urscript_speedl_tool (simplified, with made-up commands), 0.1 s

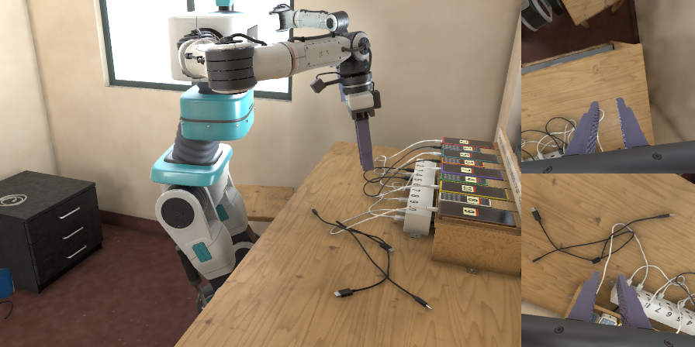R 242 360 967, 19 98 -6, 9 4 100, 30. L 305 344 1595, 18 98 -2, 45 -6 89, 30. Base. Camera 557, 0 37 93, 100 0 0

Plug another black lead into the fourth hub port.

right: speedl(in_tool([-0.085, -0.041, 0.103, 0.21, 0.01, 1.49]), a=5)
right: rq_move(195)
left: speedl(in_tool([0.000, 0.000, 0.000, 0.00, 0.00, 0.00]), a=5)
left: rq_move(196)
set_base([0.000, 0.000, 0.00])
